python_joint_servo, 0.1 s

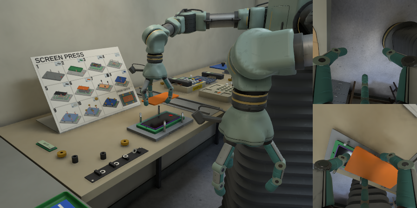R joints 88 13 -99 84 -120 96 -12, 522 -21 898, 0 0 -100, -59 -81 0, 81, tips 0 -48 147, 42 24 146, -43 25 146. L joints 49 96 -61 118 -121 94 -82, 304 506 920, -1 1 -100, 20 -98 -1, 95, tips 0 55 146, 48 -28 146, -48 -27 147. Torso joints 377. Base. Camera 430 952 1229, 8 -94 -34, -100 -9 0
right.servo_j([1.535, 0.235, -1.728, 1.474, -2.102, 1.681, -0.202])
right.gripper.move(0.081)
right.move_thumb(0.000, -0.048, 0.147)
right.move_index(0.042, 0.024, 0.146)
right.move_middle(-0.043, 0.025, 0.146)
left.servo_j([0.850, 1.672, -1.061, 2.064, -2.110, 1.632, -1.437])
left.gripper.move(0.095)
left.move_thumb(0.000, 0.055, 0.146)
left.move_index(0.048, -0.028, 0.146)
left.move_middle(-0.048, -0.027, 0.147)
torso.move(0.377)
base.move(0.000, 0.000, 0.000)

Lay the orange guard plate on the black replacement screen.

right.servo_j([1.517, 0.079, -1.727, 1.360, -2.103, 1.683, -0.169])
right.gripper.move(0.066)
right.move_thumb(0.000, -0.045, 0.147)
right.move_index(0.038, 0.022, 0.147)
right.move_middle(-0.038, 0.022, 0.147)
left.move_thumb(0.000, 0.056, 0.146)
